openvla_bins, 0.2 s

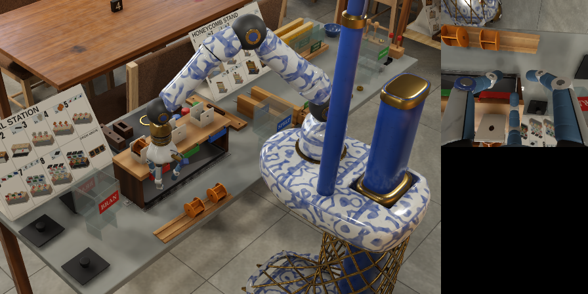R -172 96 1764, -1 78 63, -94 21 -28, 46, tips 0 -31 147, 27 15 146, -27 15 146. Base. Camera 1342, 1 -79 -62

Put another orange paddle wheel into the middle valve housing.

141 152 123 128 93 100 83 128 128 128 128 128 128 128 128 128 128 128 128
